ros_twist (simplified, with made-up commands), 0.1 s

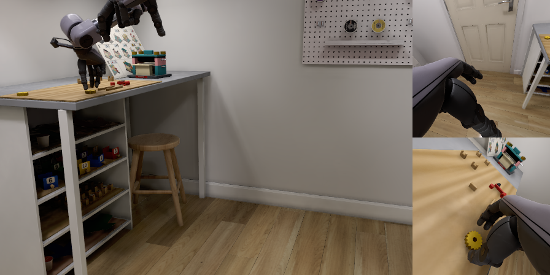R 176 -420 836, 0 0 -100, -55 -83 0, 50, tips 15 14 125, 23 79 125, 5 79 125, -11 40 66, -27 37 59. L 160 200 1010, -12 -41 -91, -98 22 3, 96, tips 15 10 124, 26 -104 125, 5 -104 126, -11 -40 66, -27 -38 59. Base. Camera 376 1065 998, -39 -89 -24, -91 40 -1

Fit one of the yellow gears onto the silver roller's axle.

right_twist: {linear: {x: 0.007, y: -0.001, z: -0.034}, angular: {x: 0.00, y: 0.00, z: 0.00}}
right_gripper: {position: 0.047}
right_thumb: {thumb_x: 0.000, thumb_y: 0.033, thumb_z: 0.000}
right_index: {index_x: 0.005, index_y: -0.022, index_z: 0.000}
right_middle: {middle_x: 0.000, middle_y: -0.010, middle_z: 0.000}
right_ring: {ring_x: 0.000, ring_y: 0.000, ring_z: 0.000}
right_little: {little_x: 0.000, little_y: 0.000, little_z: 0.000}
left_twist: {linear: {x: 0.000, y: 0.000, z: 0.000}, angular: {x: 0.00, y: 0.00, z: 0.00}}
left_gripper: {position: 0.096}
left_thumb: {thumb_x: 0.000, thumb_y: 0.000, thumb_z: 0.000}
left_index: {index_x: 0.000, index_y: 0.000, index_z: 0.000}
left_middle: {middle_x: 0.000, middle_y: 0.000, middle_z: 0.000}
left_ring: {ring_x: 0.000, ring_y: 0.000, ring_z: 0.000}
left_little: {little_x: 0.000, little_y: 0.000, little_z: 0.000}
cmd_vel: {linear: {x: 0.000, y: 0.000}, angular: {z: 0.00}}
